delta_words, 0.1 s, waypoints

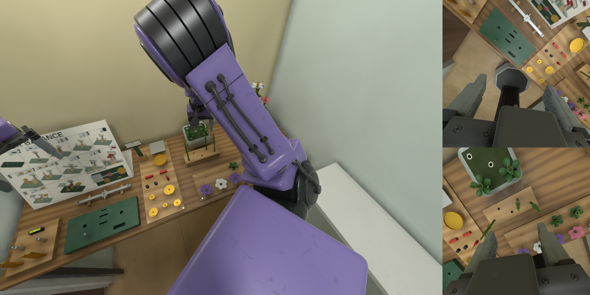R -84 501 500, -2 100 9, 99 0 12, 68. L -443 325 190, 0 100 0, 57 0 82, 94. Base. Head -55 52. Camera 730, 0 79 61, 100 0 0

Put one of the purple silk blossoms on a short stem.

R right 5 down 23 near 56 tipnear 1 cw 7 L away 1 tipaway 0 B500500500 E501500
